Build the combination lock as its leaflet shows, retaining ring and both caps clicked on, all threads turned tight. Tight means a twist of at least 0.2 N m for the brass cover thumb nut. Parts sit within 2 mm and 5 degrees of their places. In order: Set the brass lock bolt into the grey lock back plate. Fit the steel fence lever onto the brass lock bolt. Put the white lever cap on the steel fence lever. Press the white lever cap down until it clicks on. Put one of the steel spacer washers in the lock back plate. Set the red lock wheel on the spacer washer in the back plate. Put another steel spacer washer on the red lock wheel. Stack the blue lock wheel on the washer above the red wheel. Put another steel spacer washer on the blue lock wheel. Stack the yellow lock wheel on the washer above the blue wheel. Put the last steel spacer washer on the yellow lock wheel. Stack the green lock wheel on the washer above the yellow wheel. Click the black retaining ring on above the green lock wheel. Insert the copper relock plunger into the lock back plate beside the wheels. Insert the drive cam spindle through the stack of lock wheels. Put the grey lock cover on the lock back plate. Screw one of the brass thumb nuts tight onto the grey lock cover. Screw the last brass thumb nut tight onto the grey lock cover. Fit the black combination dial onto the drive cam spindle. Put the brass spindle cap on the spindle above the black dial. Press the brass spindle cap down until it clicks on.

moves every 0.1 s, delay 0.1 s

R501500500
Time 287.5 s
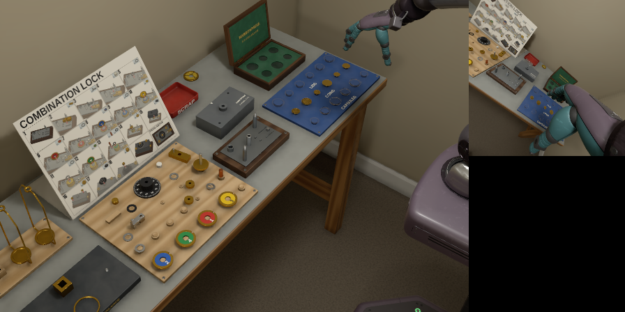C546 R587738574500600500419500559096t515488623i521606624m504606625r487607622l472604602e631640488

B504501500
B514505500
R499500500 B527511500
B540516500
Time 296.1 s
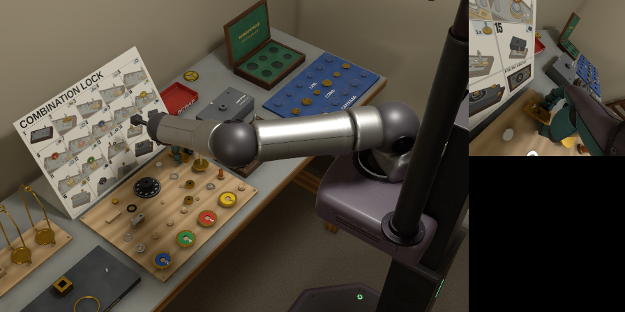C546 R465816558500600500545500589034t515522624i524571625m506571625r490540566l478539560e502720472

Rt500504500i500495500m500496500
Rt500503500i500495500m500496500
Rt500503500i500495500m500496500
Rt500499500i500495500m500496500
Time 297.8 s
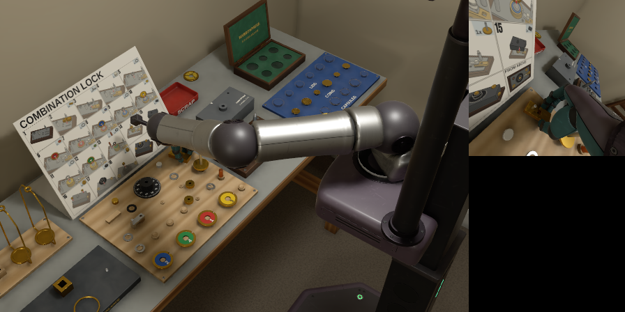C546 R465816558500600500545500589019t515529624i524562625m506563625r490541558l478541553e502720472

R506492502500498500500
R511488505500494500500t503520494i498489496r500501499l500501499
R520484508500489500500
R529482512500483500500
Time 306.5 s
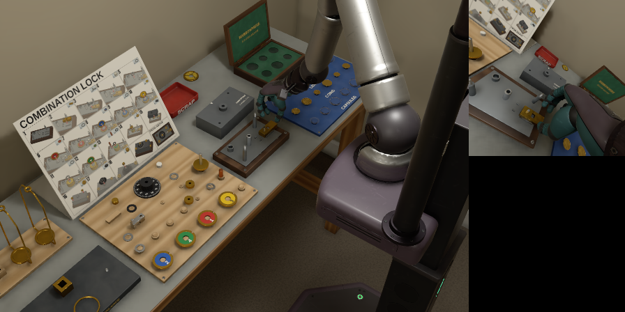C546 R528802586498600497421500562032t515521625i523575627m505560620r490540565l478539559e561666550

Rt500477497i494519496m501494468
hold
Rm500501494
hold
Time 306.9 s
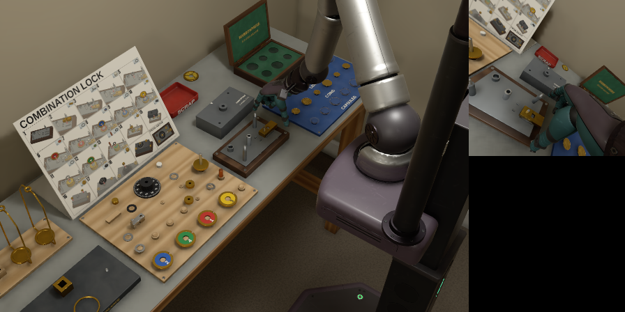C546 R528802586498600497421500562070t515489624i516605624m506543577r490540566l479539560e561666550

R501499499t500509501i499495501
R501496499t501516501i500489502
R500491499t501514498i500486501
R497486496t500510493i500488495
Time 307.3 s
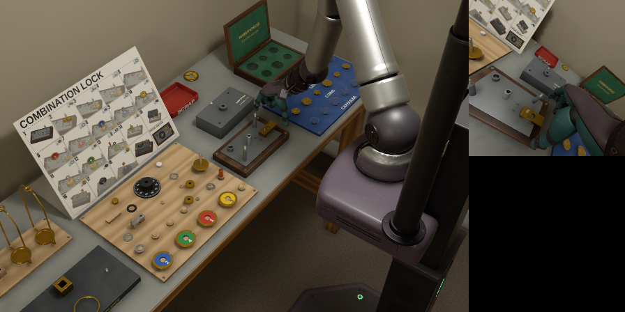C546 R528802586498600497421500562059t515498624i515599625m506544574r490540566l479539560e561666550

R491483490t500511486i500489489
R481482481501500500500t501510485i501489483
R472484471t501512490i501490488
R462489462502500499500t501512495i501490494
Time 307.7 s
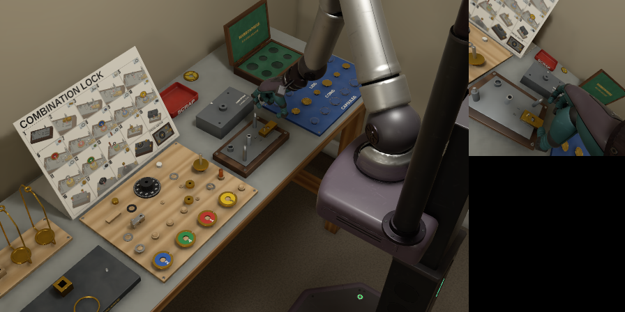C546 R526797584498600497422500562033t516514611i516580614m506544574r490540566l479539560e562662545

R455494455502500498500t500507499i501490499
R451498451502500498500t500502499i501495499
R450499449502500498500i501496500
R450499449502500498500i500498500
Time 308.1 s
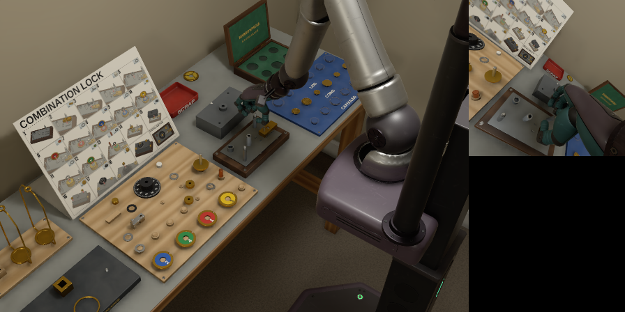C546 R512795570499600499422500562018t516524607i517569608m506544574r490540566l479539560e549659533

R450498449503500498500t501503500
R450499449t501504500
R449500449502500499500t500502500i500497499r500500499l500500499
R450503449502500499500t500502500i500499500r501500500
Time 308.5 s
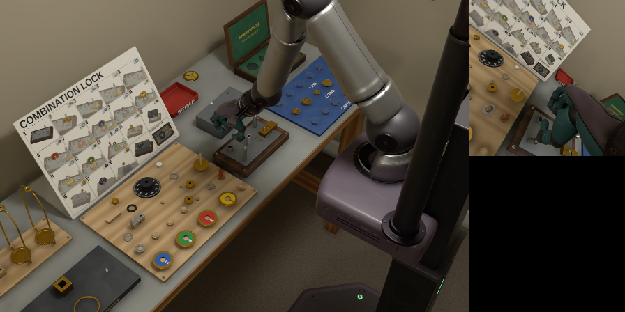C546 R495794553502600501422500562015t517526606i517567608m506544574r490540566l479539560e534660513

R450506450502500498500t500502499i501496499m500500499r500500499
R450509450503500498500t500501500i500501500m500500501r500500501
R450510450m500500501
R450511450502500499500l500500501
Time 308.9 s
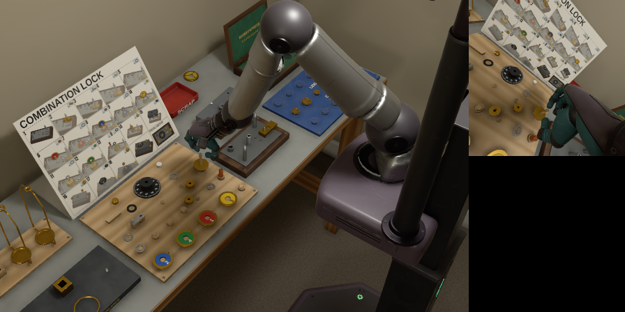C546 R478796537504600504422501562011t517528606i518565607m506544574r490540566l479539559e524665490

R451512450502500499500t500499500
R451513450503500499500
R451513450503500499500r500500499
R451513451
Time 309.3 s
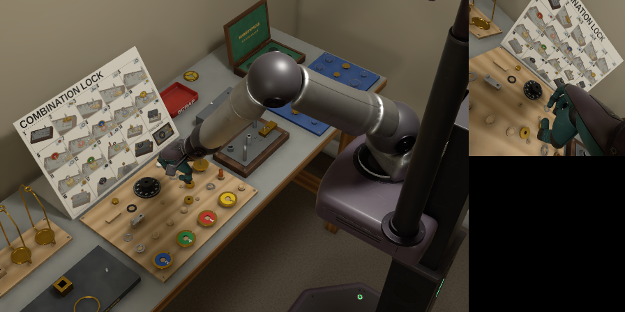C546 R461801520506600506422501563013t517527606i517567608m506544575r490540567l478539560e519678465

R454513454502500499500
R461513460e499544464
R469512468502499499500
R480509479
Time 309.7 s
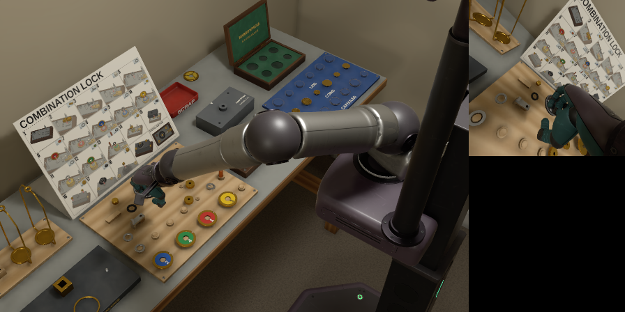C546 R446805504507599508422500563013t517527606i517567608m506544575r490540566l478539560e519694447

R489507487
hold
R499501498
hold
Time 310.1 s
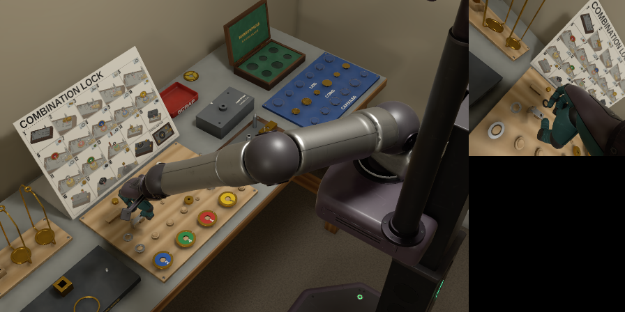C546 R440808498508599510422500562013t517527606i517567608m506544575r490540566l478539560e519701443

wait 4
R502499501
hold
hold
hold
R500501501
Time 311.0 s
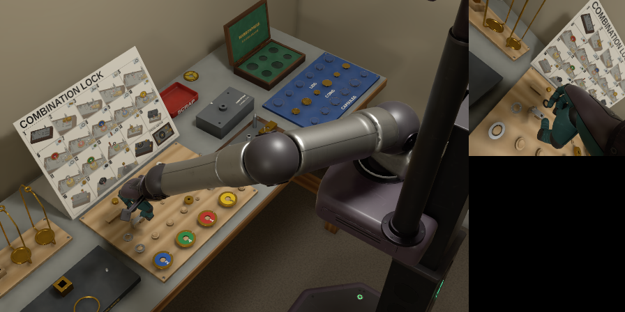C546 R440808499507599510421500562013t517527606i517567608m506544575r490540566l478539560e519701443

R499505500
R498511500
R496515499
R496518500
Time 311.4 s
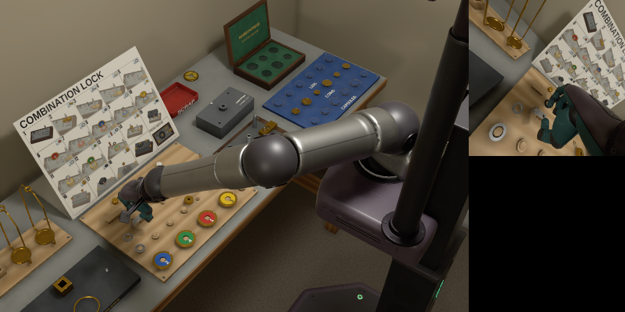C546 R439811498508599510421500562013t517527606i517567608m506544575r490540566l478539560e518702443

R496519500
R498517500
R500513500
R501508499
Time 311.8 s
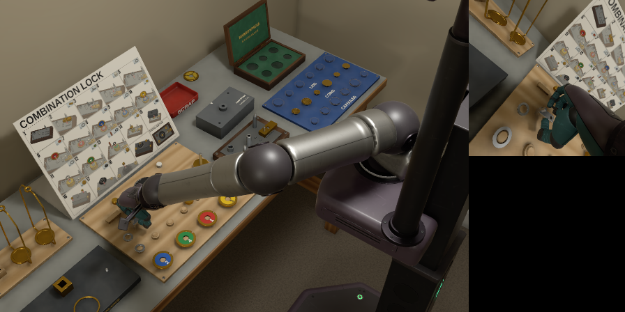C546 R438817498508599510422500562013t517527606i517567608m506544575r490540566l478539560e516708444

R501505500
R501503500
hold
hold
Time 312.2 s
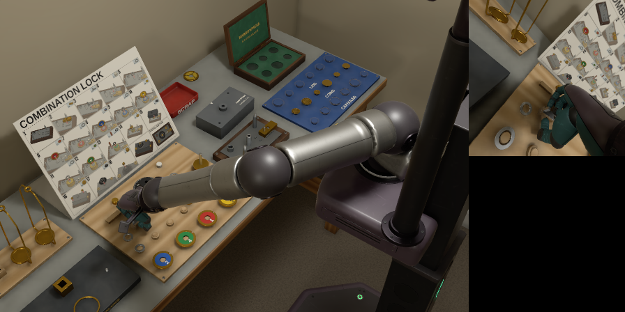C546 R438819498508599510422500562013t517527606i517567608m506544575r490540566l478539560e516710444

hold
Rt500505500i500495500
hold
Ri500495500
Ri501495500
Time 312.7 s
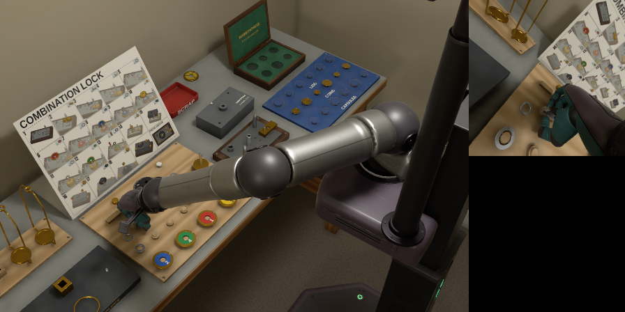C546 R438819498507599510422500562007t517531606i518563608m506544575r490540566l478539560e516710444

Ri501495500
Rt501502500i501495500
Rt501500500i500499500
Rt500502499i500497498m500500499r500500499l501501499
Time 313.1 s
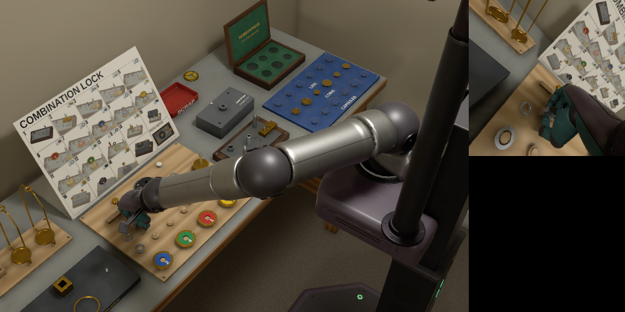C546 R438819498507599510422500562004t517532606i519558608m506544575r490540566l478539560e516710444

Rt501506497i501494496m500500497r500500497l501500497
Rt501508496i502492495l501500497
Rm500500497r500500497l501500497
Rt500509496i501491496m500500497r500500497l501500497
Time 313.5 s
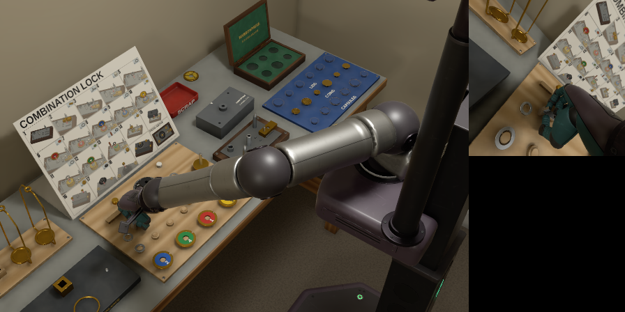C546 R438819498508599510422500562002t518534605i519558607m506544572r490540563l479539557e516710444

Rm500500497r500500497
Rt501508497m500500497r500500497l500500498
Rm500500497r500500497l500500498
hold
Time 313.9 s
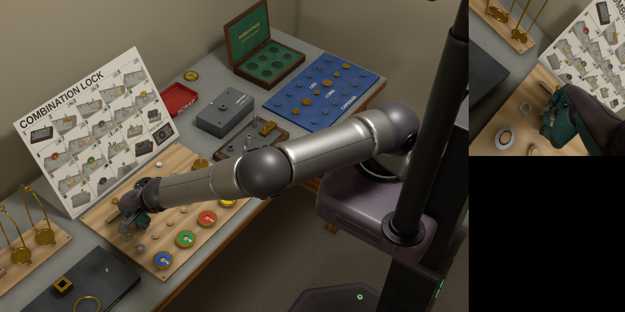C546 R438819498507599510421500562002t517534606i518558608m506544568r490540559l479539554e516710444

Rm500500497r500501498l500501498
R501497500
R501494500
R501488500m500501498r499501499l500501499
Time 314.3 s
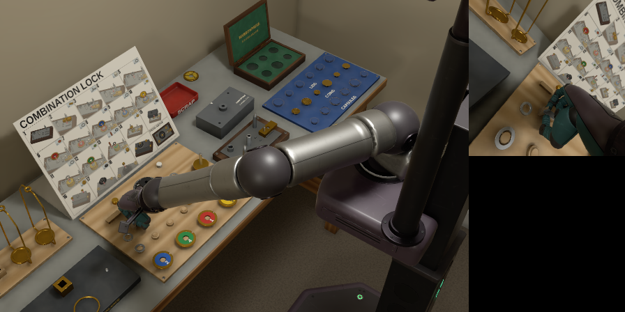C546 R438819498508599510422500562002t517534606i518558608m506544565r491541557l479540552e516710444

R502481500
R505475503
R510472508r500502499l500501500
R517472516500501500500
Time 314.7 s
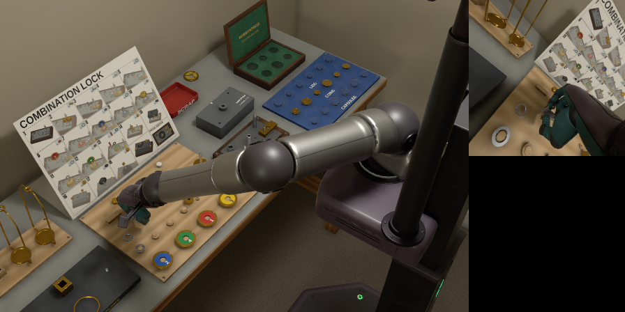C546 R438813498507599510421500562002t518534606i518558608m506545563r490541556l478541551e517706444

R527477525
R537483533
R545489540
R549492544501501501500
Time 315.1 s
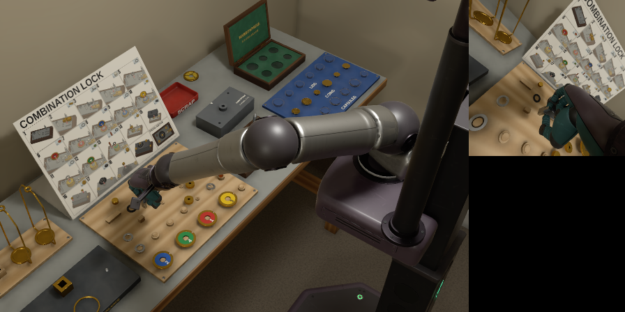C546 R447806507508599510422500563002t518534606i518558608m506545563r490543556l478542551e518695447

R552493546
R552494546
R553494547
R553494547500501501500
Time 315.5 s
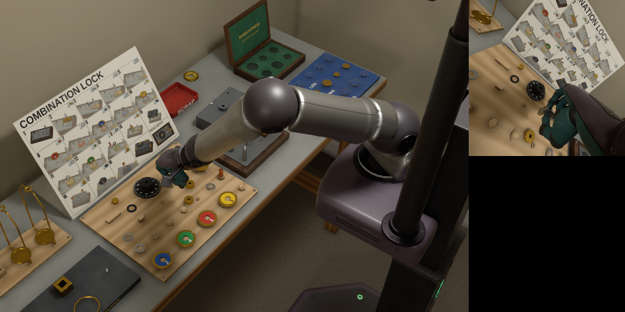C546 R463804523507599511423498563002t518534606i518558608m506545563r490543556l478542551e518683460

R553493547
R552493546
R552494546
R552494546
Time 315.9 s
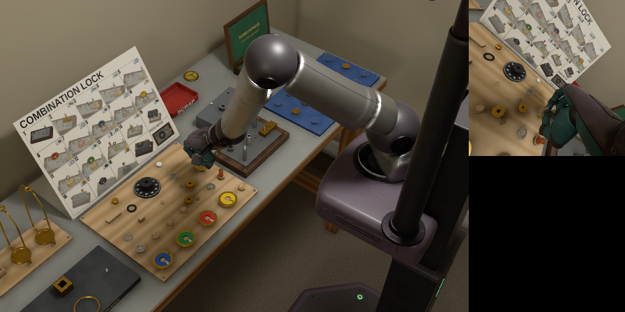C546 R480802539506599511423498564002t518534606i518558608m506545563r490543556l478542551e518674480

R552494547501501501500
R553494547
R553494547
R552494546500501501500
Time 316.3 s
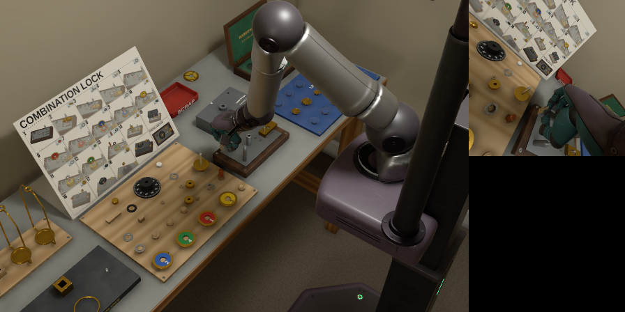C546 R497800555505599512423497564002t518534606i518558608m506545563r490543556l478542551e522668500

R552495546e524494553
R548497543
R542501537500500501500
R533507529
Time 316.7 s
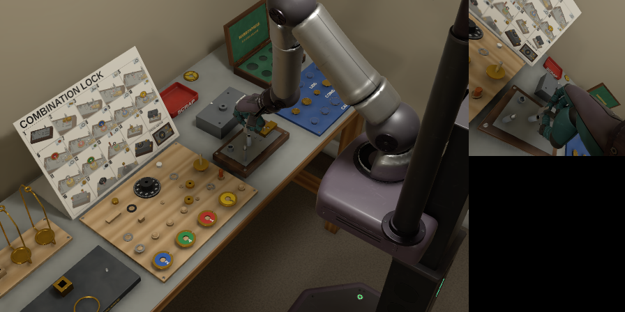C546 R513799570505599512424496565002t518534606i518558608m506545563r490543556l478542551e530666518

R523515520
R514519512
R507521505
R504518501
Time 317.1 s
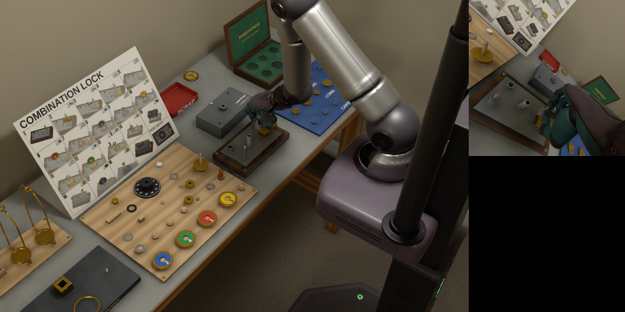C546 R520804577504599512424496565002t518534606i518558608m506545563r490543556l478542551e532669529

R501514500
R501508500
R501504500
hold
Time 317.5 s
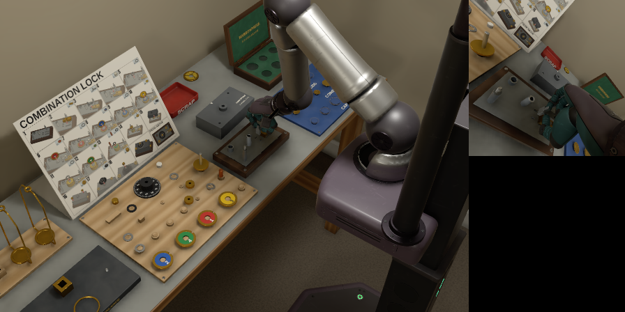C546 R521809577504599512424496565002t518534606i518558608m506545563r490543556l478542551e529675532

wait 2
R501500500501500501500
hold
R501501499502500501500
R501502499
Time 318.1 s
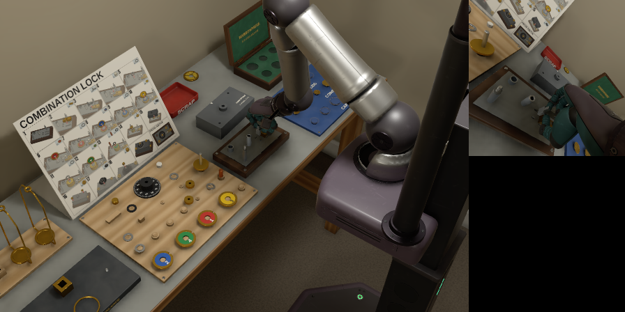C546 R521809577504599512424495565002t518534606i518558608m506545563r490543556l478542551e528676532

R501505499
R501508500
R501510500
R501510500
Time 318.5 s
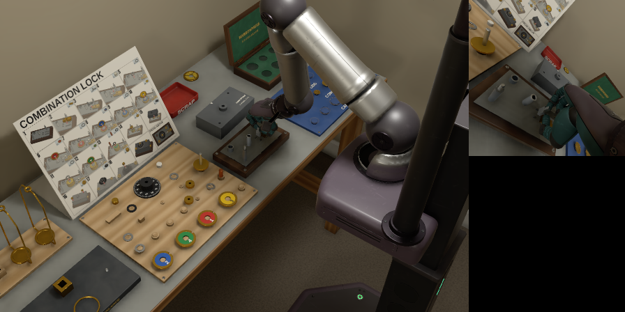C546 R521810577503599514424494565002t518534606i518558608m506545563r490543556l478542551e527678532

R501508500
R501505500
hold
R501501500
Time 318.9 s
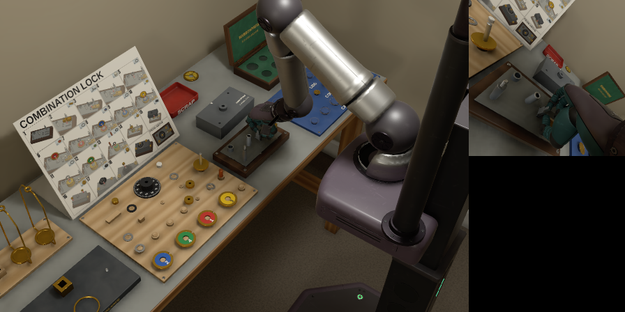C546 R521813577503599514424494565002t518534606i518558608m506545563r490543556l478542551e525681533

hold
hold
hold
Rt500506497i502493496
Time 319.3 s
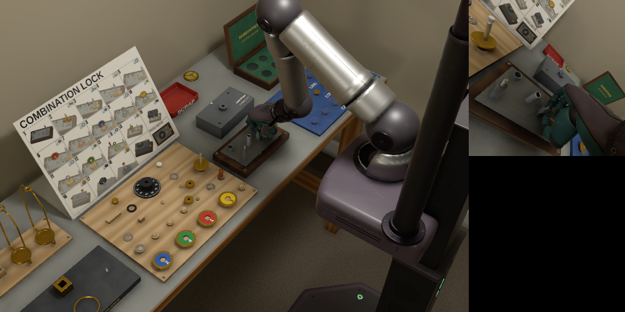C546 R521814577503599514424494565002t518534606i518558608m506545563r490543556l478542551e525681534

Rt500502499i501497499
Rt500499500i500501500
Rt500496502i499503500
Rt500494501i499504499
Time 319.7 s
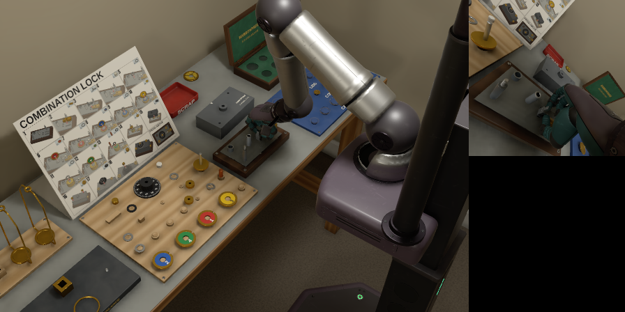C546 R521814577503599514424494565003t517534606i519559609m506545563r490543556l478542551e525681534

Rt500492500i499509499m500499505r500498504l501498502
Rt500496499i499507500m500499506r500499504l500499503
Rt500499499i499503500m500500506r500498507l500498506
Rm500500506
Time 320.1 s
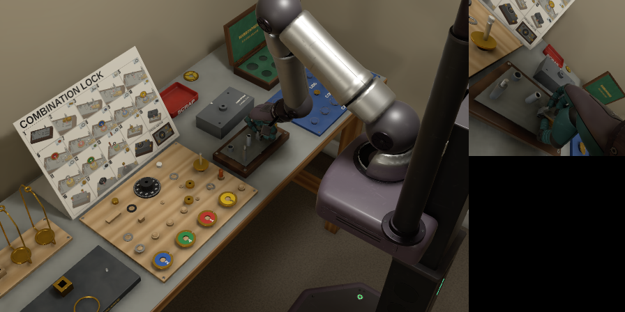C546 R521814577503599514424494565015t517526607i517567608m506544567r490541559l478540553e525681534

R501496500t500501500m500500505r500500503l500500503
R501492499r500500502l501500502
R500485499r500500502
R497480498m500500501
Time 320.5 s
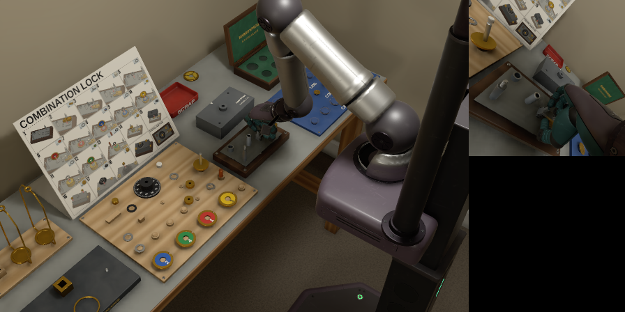C546 R521813577503599514424494565014t517527606i517567608m506544573r490541564l478540558e525680533

R490477496500498500500r500500501l500500501
R481478493499497500500
R468484489498495500500
R456491486497494500500
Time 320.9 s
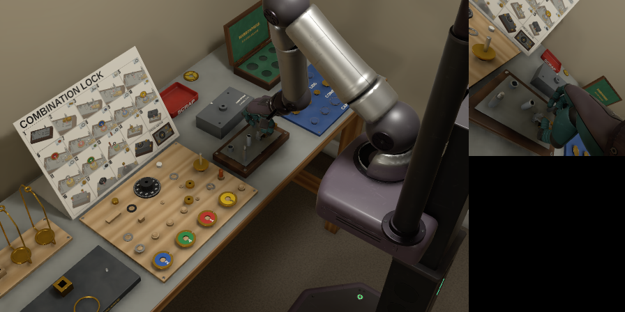C546 R518806576503599514423494564013t517527606i517567608m506544574r490540566l479539559e529673529

R447498483497493500500e492498482
R442502481497492500500e488503484
R440503480496492500500e488506487
R439504480496491500500
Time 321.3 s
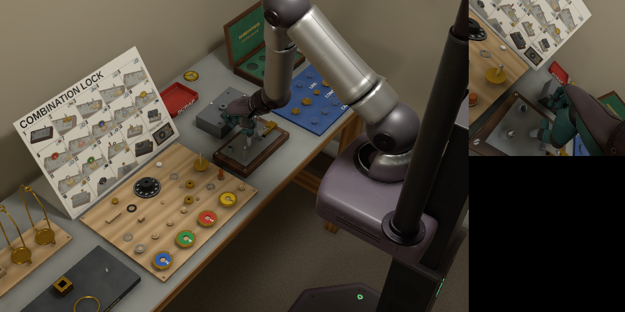C546 R502805571502599510418496558013t517527606i517567608m506544574r490540566l479539559e527671523

R439504480496491501500
R439504480497491501500
R438504480497492501500
R439504480496492501500
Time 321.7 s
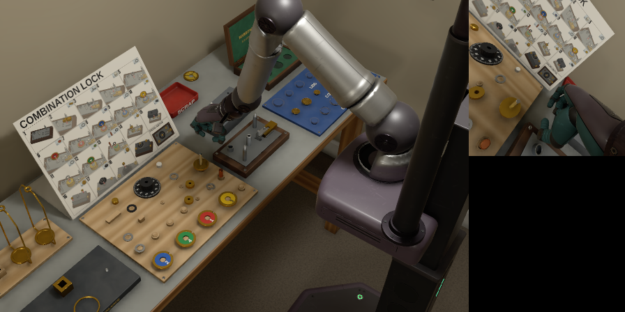C546 R481806564502600506413498549013t517527606i517567608m506544574r490540566l479539559e524674521

R441505481496492501500
R445505483497492501500
R454506485498493501500
R464506488498495501500
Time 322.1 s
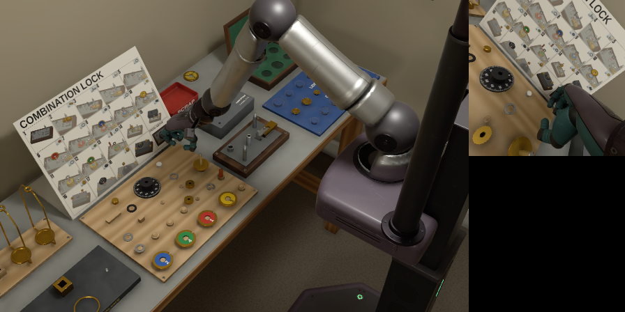C546 R460808557501600502409500541013t517527606i517567608m506544574r490540566l479539559e521679524

R477505492498497501500
R487504496499498501500
hold
hold
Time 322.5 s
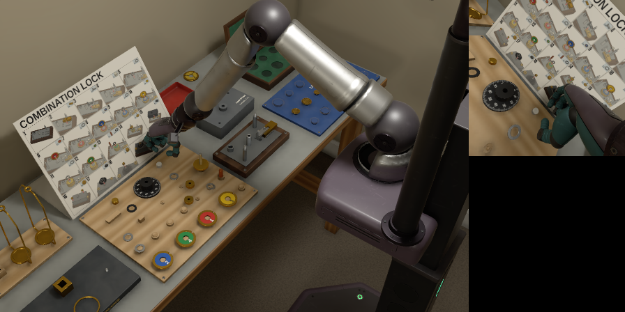C546 R450810553500600500407500536013t517527606i517567608m506544574r490540566l479539559e519683526

hold
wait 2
R501502500t500499500
R500505499
R498511498
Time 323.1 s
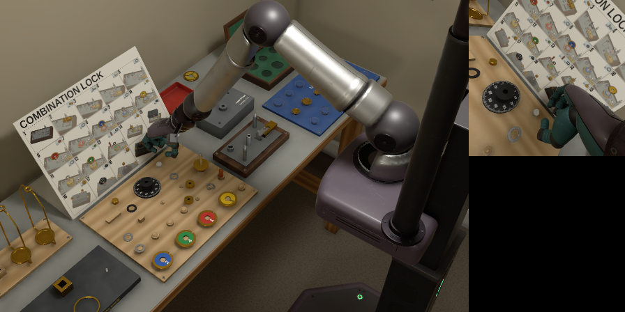C546 R450811553500600500407500536014t517527606i517567608m506544574r490540566l479539559e519684526

R496515497
R496518497
R497518497
R498516498
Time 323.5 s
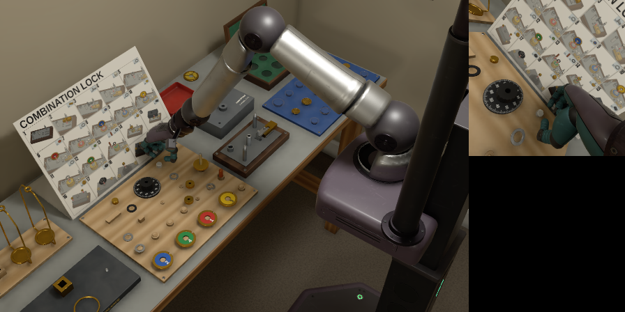C546 R448816552500600500407500536014t517526606i517567608m506544574r490540566l479539559e516688525

R500513499
R501509500
R501506500
hold
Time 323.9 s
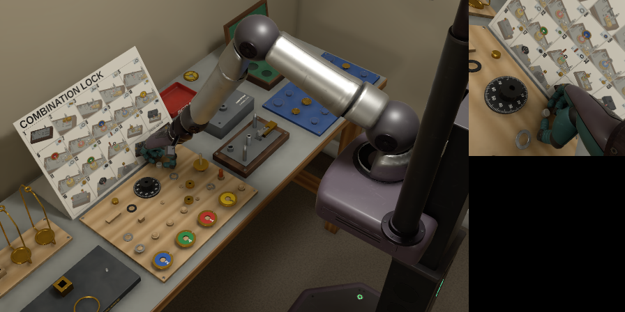C546 R448821552500600500407500536014t517526606i517567608m506544574r490540566l479539559e514692525

hold
hold
hold
Rt500505500i500495500
hold
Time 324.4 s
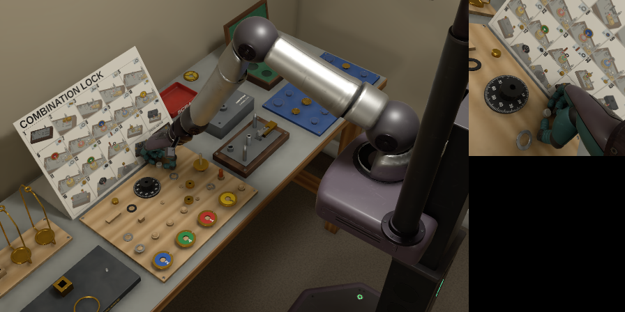C546 R448821552500600500407500536014t517526606i517567608m506544574r490540566l479539559e513693524

Ri500495500
Rt500502500i500495500
Ri501495500
Rt500502500i501495500
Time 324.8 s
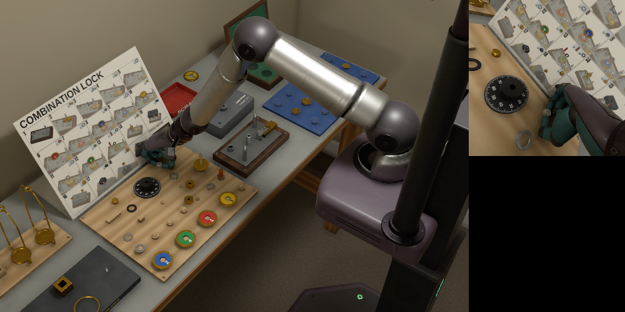C546 R448821552500600500407500536006t517531607i518560608m506544574r490540566l479539559e513693524

Rt500500499i500499499
Rt500502498i500498498m500500498r500500499l500500499
Rt501505497i501495497m500500497r500500497l501500497
Rm500500497
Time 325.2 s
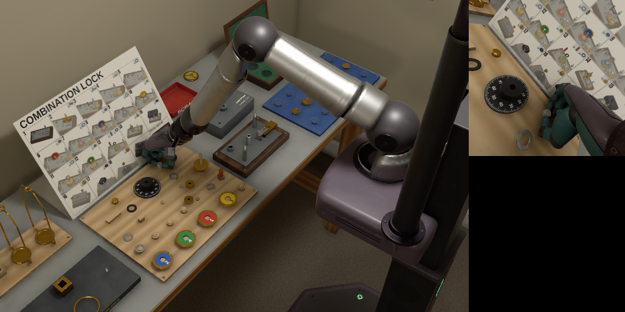C546 R448822552500600500407500536005t517532606i518559608m506544573r490540565l478539559e513693524

Rt501505498i501494497m500500497r500500497l501501497
Ri501493497m500500497r500500497
Rm500500497l500500498
Rm500500497r500500497l500500498
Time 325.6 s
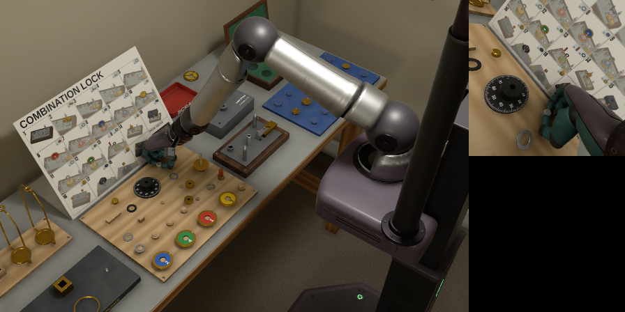C546 R448822552500600500407500536003t518533606i518559608m506544569r490540561l479540555e513693524

hold
Rm500500497r500501497l500501498
hold
R502497501m500500497l500501498
